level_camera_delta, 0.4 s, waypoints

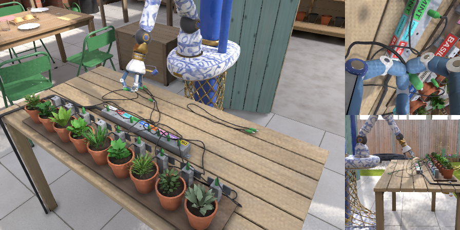R -200 607 1032, -26 88 -40, -58 -48 -66, 1, tips 0 -3 132, 11 7 132, -7 5 133. Base. Camera 736, -1 58 81, 100 1 0

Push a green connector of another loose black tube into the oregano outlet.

R488492470463562476499t500504497i494496496m507496495
